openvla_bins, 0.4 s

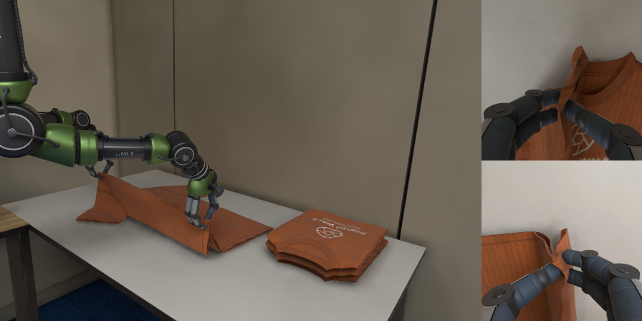R -105 174 961, -1 96 27, -69 19 -70, 0, tips 0 -6 142, 12 9 144, -12 8 144. L -557 58 1370, -1 96 27, 69 -19 70, 0, tips 0 8 143, 12 -9 144, -12 -9 144. Base. Camera 510, 4 -97 -24

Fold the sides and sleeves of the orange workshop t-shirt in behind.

144 103 138 132 129 124 0 128 128 128 128 128 128 128 128 128 144 103 139 133 129 124 0 128 128 128 128 128 128 128 128 128 128 128 128
